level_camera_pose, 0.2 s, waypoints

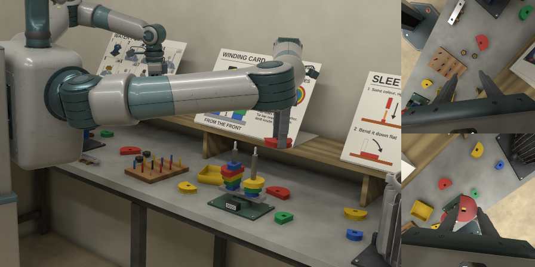R 248 473 1525, 0 100 0, 9 0 -100, 53. L -139 498 1953, 5 100 0, -9 0 100, 66. Base. Camera 707, 1 29 96, 100 -5 0
R562618631500600500509500400053 L465625738505600500491500600066 B500500500

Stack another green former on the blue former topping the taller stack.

R556616634500600500546500411043 L453627756508600502477500597066 B500501500
